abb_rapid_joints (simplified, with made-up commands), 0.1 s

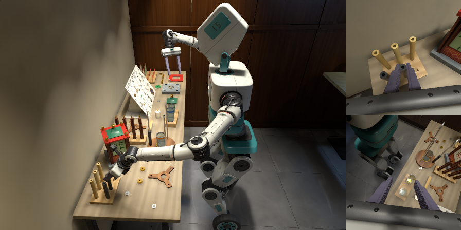R joints 119 70 -93 99 -45 104 -69, 359 -279 368, -17 47 -87, 94 35 0, 66. L joints 79 58 -92 68 -85 37 -9, 679 422 113, 62 -17 -76, -27 -96 0, 18. Torso joints 339. Base. Camera 278 1254 1060, 6 -83 -56, -100 -5 -3
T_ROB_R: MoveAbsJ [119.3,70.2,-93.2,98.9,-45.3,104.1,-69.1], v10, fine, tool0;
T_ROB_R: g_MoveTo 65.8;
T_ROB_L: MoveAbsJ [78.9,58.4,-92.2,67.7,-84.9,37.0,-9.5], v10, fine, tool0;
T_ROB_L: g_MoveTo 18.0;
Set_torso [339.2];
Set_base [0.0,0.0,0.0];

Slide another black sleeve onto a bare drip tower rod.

T_ROB_L: MoveAbsJ [79.3,58.5,-92.1,68.0,-85.0,37.5,-9.2], v20, fine, tool0;
T_ROB_L: g_MoveTo 8.6;
Set_base [-0.1,0.0,0.0];
